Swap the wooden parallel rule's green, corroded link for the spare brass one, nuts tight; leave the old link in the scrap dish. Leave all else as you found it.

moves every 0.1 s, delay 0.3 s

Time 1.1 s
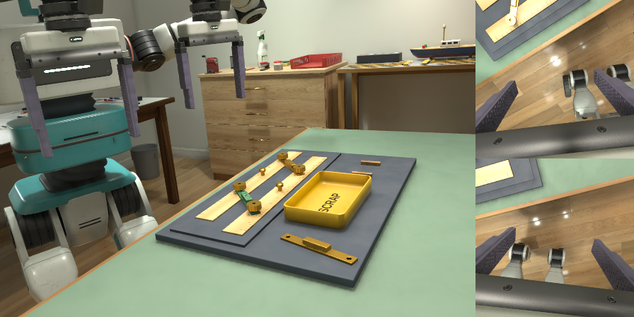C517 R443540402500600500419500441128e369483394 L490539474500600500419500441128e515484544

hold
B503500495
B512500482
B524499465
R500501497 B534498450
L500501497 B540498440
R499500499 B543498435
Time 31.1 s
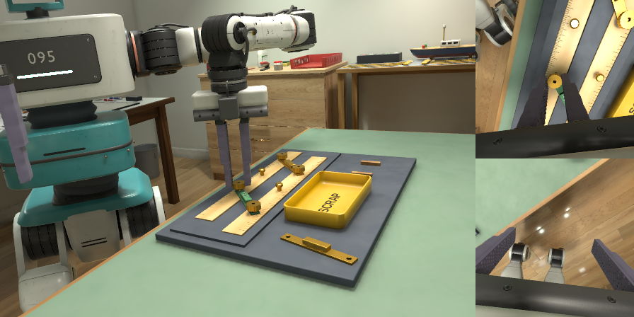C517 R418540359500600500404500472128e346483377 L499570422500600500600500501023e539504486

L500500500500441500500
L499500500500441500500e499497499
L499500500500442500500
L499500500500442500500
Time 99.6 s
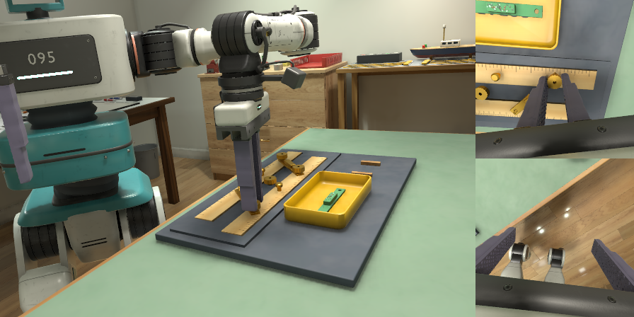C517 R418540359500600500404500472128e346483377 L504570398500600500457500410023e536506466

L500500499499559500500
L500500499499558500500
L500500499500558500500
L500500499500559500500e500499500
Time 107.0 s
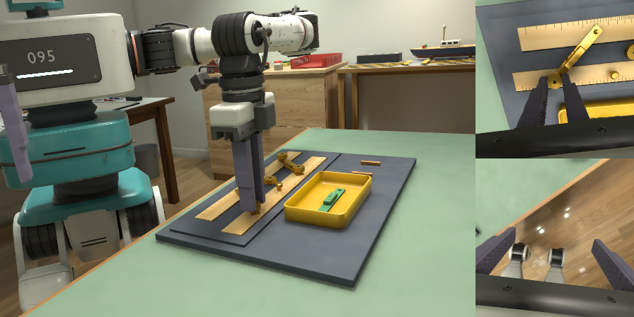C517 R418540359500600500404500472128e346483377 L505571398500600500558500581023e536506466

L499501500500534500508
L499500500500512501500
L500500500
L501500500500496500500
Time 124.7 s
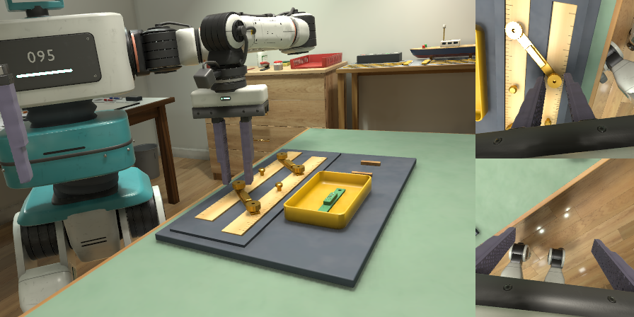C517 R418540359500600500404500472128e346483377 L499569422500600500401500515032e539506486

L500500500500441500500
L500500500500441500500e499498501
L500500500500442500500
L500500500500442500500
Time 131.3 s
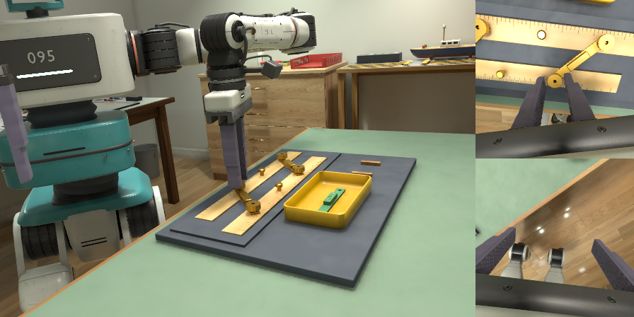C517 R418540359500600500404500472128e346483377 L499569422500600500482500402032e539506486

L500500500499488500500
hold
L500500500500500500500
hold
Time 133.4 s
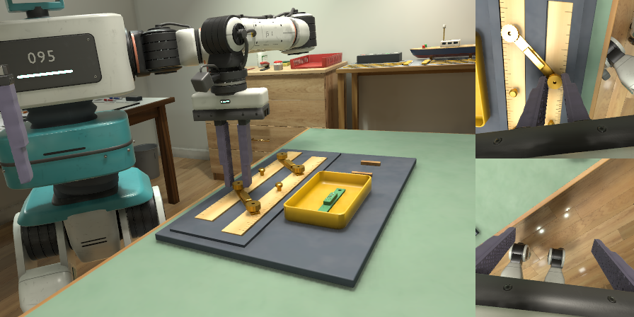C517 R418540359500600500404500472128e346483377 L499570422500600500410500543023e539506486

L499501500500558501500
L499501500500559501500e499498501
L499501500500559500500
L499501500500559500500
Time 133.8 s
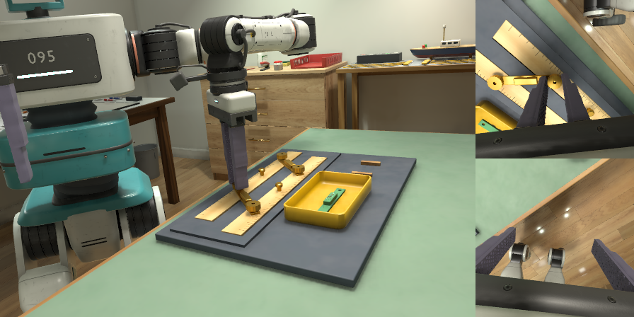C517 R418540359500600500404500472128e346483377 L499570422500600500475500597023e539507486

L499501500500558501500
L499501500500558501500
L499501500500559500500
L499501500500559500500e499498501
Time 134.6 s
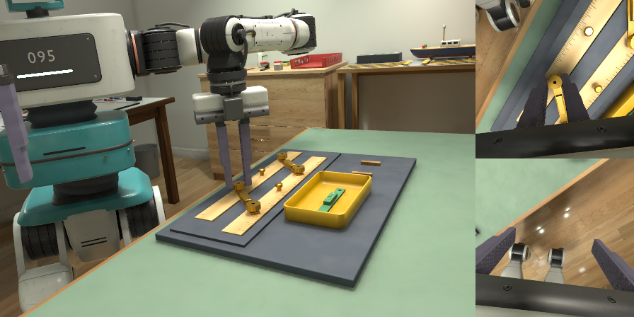C517 R418540359500600500404500472128e346483377 L499570422500600500600500506023e539506486

hold
hold
L500499500500496500500
L500498500500475500500
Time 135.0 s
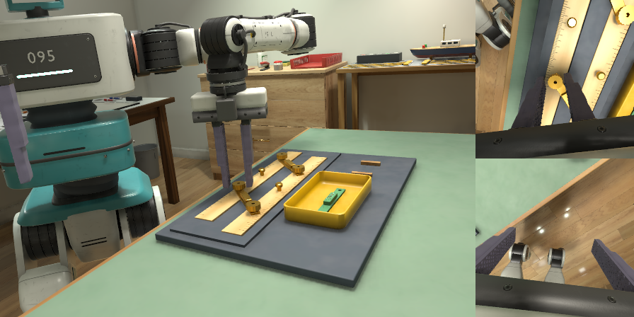C517 R418540359500600500404500472128e346483377 L498570422500600500599500485031e539506486

L500497500500453500500
L501497500500443500500
L501498500500442500500
L500500500500442500500e499498500
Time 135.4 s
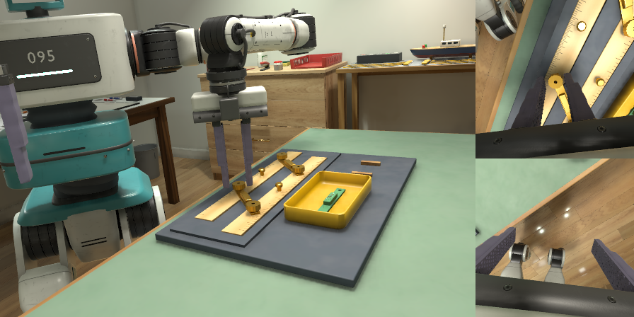C517 R418540359500600500404500472128e346483377 L498570422500600500599500511031e539506486

L500501500500442500500
L500500500500441500500
L500500500500441500500
L500500500500442500500
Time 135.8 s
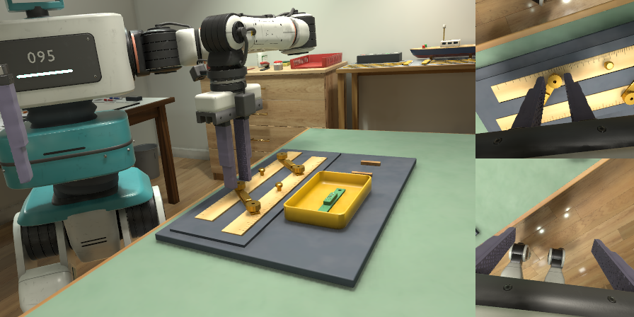C517 R418540359500600500404500472128e346483377 L499569422500600500555500583031e539506486

L500500500501442500500e499497499
L500500500501441500500
L500500499500441500500
L500500500500442500500
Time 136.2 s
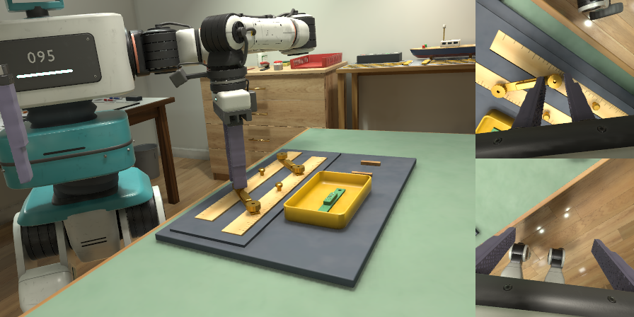C517 R418540359500600500404500472128e346483377 L499570422500600500470500596031e539507486

L500500500500442500500
L499500500500442500500
L500500500500441500500e499498500
L500500500500441500500
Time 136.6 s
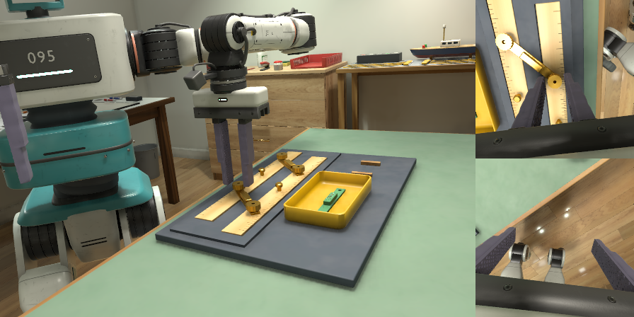C517 R418540359500600500404500472128e346483377 L499569422500600500407500538031e539506486

L500500500500442500500
L500500501500442500500
L500500500500441500500
L500500500500441500500e499497500
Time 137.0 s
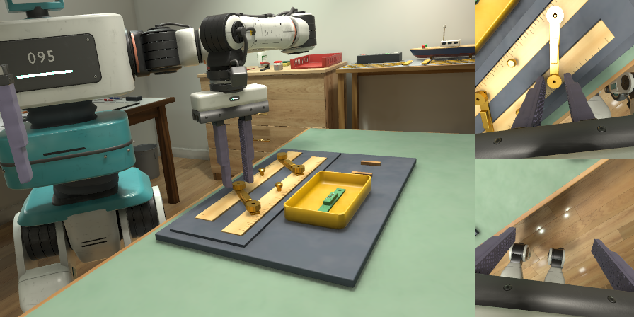C517 R418540359500600500404500472128e346483377 L499569422500600500412500452031e539506486

L500500500500442501500
L500501500500442501500
L500504500500446500468
L500503500500466500500
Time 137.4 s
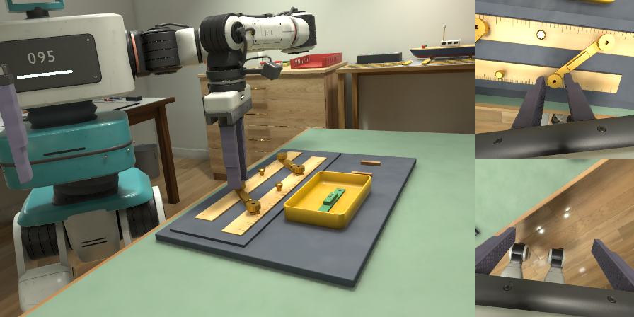C517 R418540359500600500404500472128e346483377 L499569422500600500482500402031e539506486

L499501500500488500500
hold
hold
L500500500
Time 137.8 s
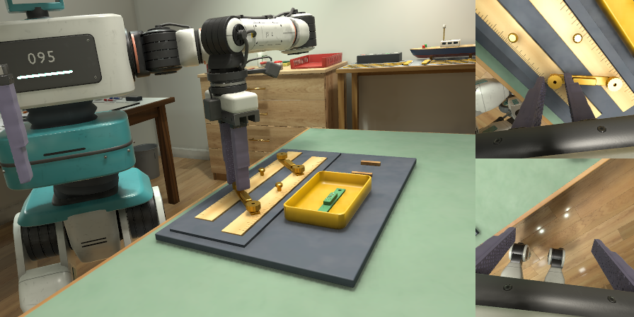C517 R418540359500600500404500472128e346483377 L499570422500600500543500410028e539506486

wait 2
L500500500500524500500
L500500500500549500500
L500500500500558500500e500499501
L500500500500558500500
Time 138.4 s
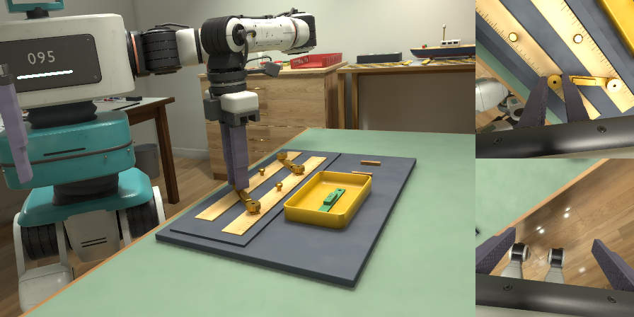C517 R418540359500600500404500472128e346483377 L499570422500600500543500410023e539506486

L500500500500558500500
L500500500500559500500
L500500500500559500500
L500500499500558500500e499497499
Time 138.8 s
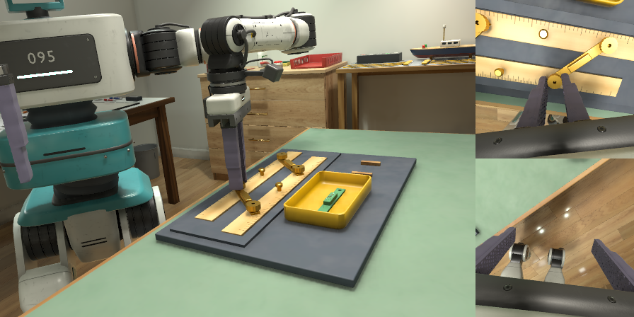C517 R418540359500600500404500472128e346483377 L499570422500600500466500406023e539506486

L500500499500558500500
L500500499500559500500
L499500499500559500500
L499500499500558500500
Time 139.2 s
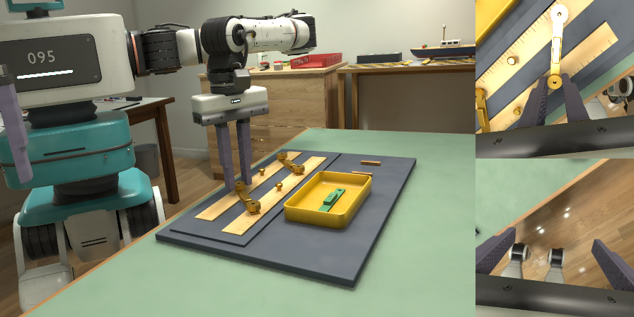C517 R418540359500600500404500472128e346483377 L499570422500600500406500467023e539506486

L499500499500558501500
L499500499500559501500e500499502
L499500500500559501500
L499500500500559501500
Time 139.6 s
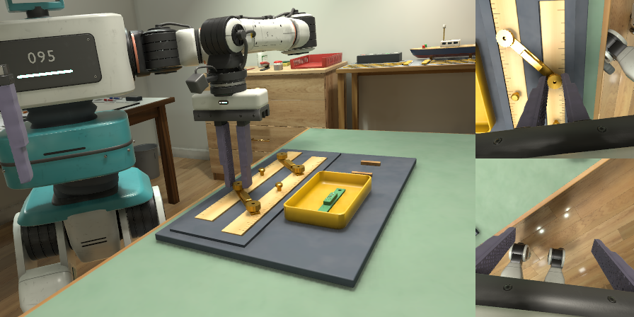C517 R418540359500600500404500472128e346483377 L499571422501600500414500552023e539506485

L499500500500559501500
L499500500500558500500
L499500500500558500500e499498500
L499501500500559501500
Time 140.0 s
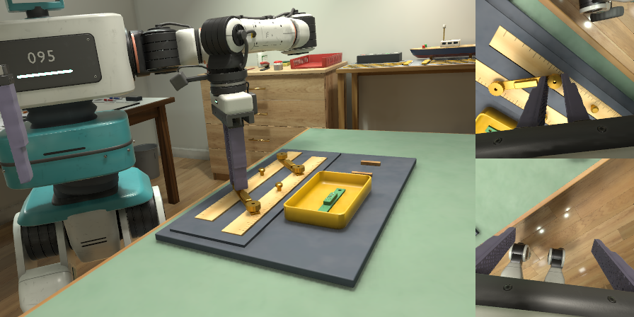C517 R418540359500600500404500472128e346483377 L499571422500600500486500599023e539506486

L499501500500559501500
L499501500500558500500
L499501500500558500500
L499501500500555501510
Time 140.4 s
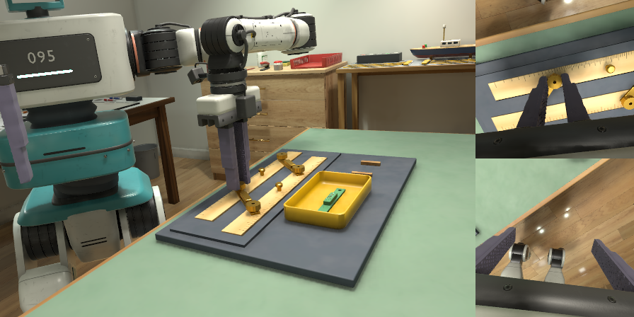C517 R418540359500600500404500472128e346483377 L499571422500600500568500573023e539506486

L499501500500535501509
L499501500500512500500
L500500500
L501499500500496500500e499496501
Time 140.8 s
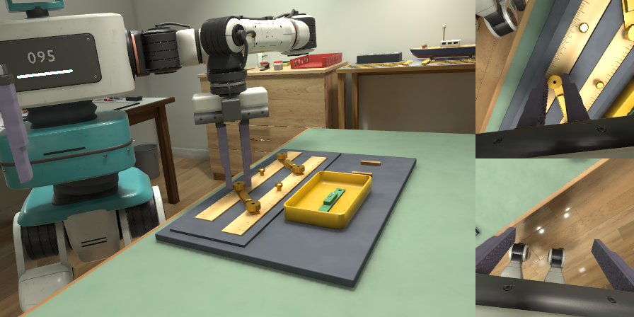C517 R418540359500600500404500472128e346483377 L499571422500600500600500496023e539507486

L501497500500475500500e499494501
L500496500500453500500
L499497500500443500500
L500499500500442500500
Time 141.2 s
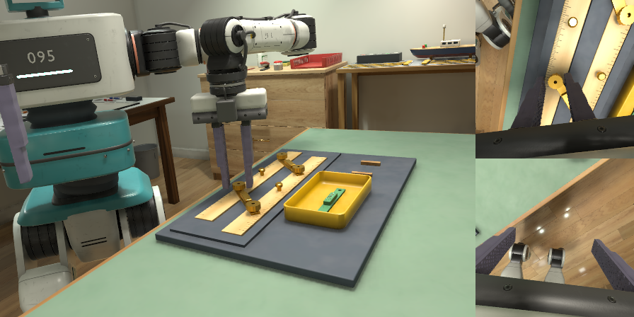C517 R418540359500600500404500472128e346483377 L499571422500600500599500488032e539506486

L500500500500442500500
L500500500500441500500
L500500500500441500500
L500500500500441500500
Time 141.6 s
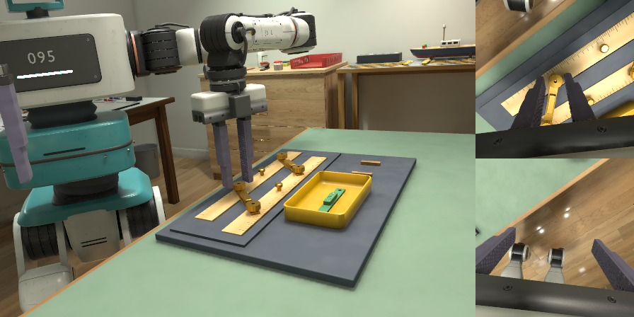C517 R418540359500600500404500472128e346483377 L499570422500600500579500561032e539506486

L500500500500442500500e499497500
L500500500500442500500
L500500500500441500500
L500501501501441500500
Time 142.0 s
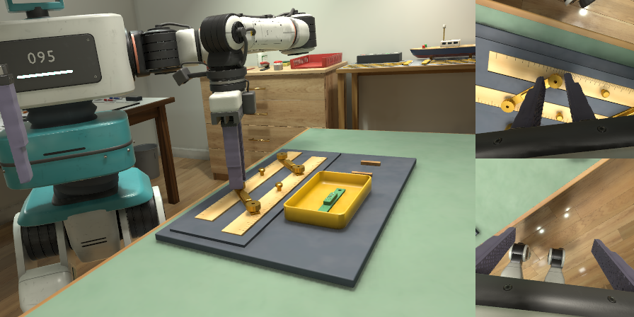C517 R418540359500600500404500472128e346483377 L499570422500600500502500600032e539506486

L500500500501442500500
L500500500500442500500
L500500500500441500500e500498503
L500500500500441500500
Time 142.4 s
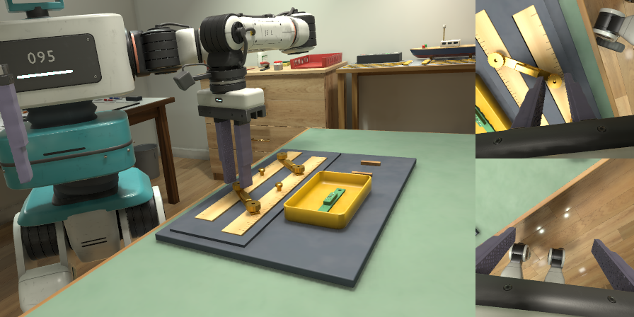C517 R418540359500600500404500472128e346483377 L499570422500600500424500565032e539506486

L500500500500442500500
L500500500500442500500
L500500500500441500500
L500500500500441500500
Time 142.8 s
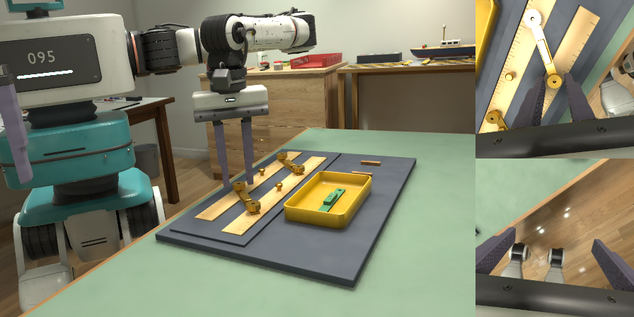C517 R418540359500600500404500472128e346483377 L499570422500600500402500482032e539506486

L500500500500442500500e499497500
L500500500500442500500
L500502500500441500500
L500504500500445500468
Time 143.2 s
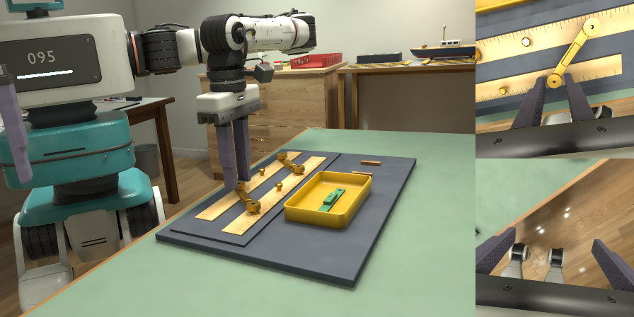C517 R418540359500600500404500472128e346483377 L499570422500600500451500413032e539506486

L500502500500466500500
hold
hold
L500501500500500500500
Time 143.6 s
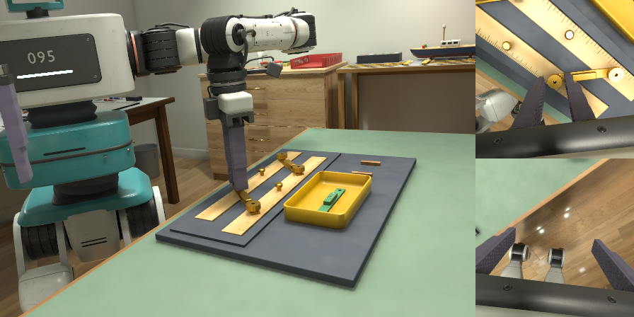C517 R418540359500600500404500472128e346483377 L499570422500600500535500406032e539506486

hold
hold
hold
L500501500500524500500
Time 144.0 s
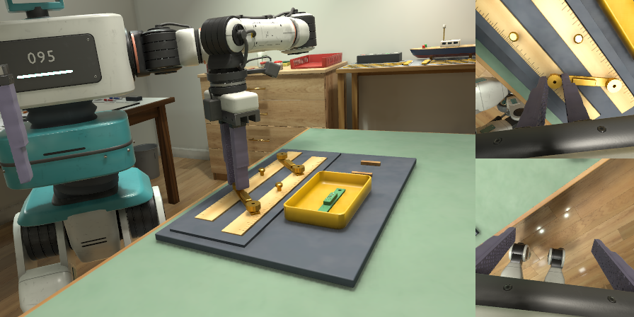C517 R418540359500600500404500472128e346483377 L499570422500600500544500410023e539506486

L500501500500549500500
L500501500500557500500e499497500
L500501500500558500500
L500501500500558500500
L500501500500558500500
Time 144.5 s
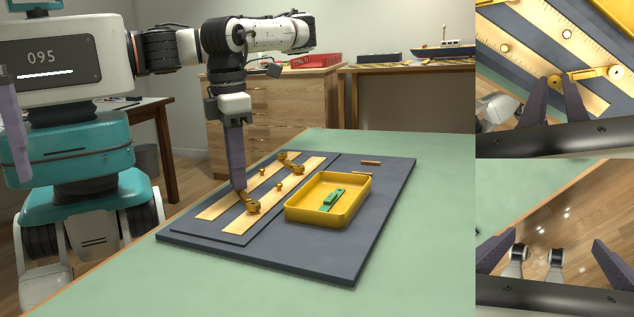C517 R418540359500600500404500472128e346483377 L499570422500600500510500401023e539506486

L500501500500558500500
L500501499500558500500
L500501499500558500500
L500501499500558500500e499498500
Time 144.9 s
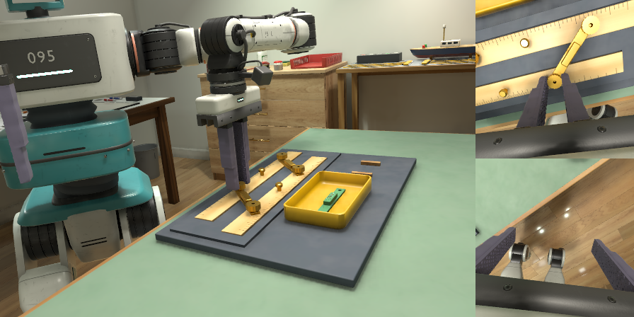C517 R418540359500600500404500472128e346483377 L499571422500600500431500428023e539506486

L499501499500558501500
L499501499500558501500
L499501499500558500500
L499501499500558500500
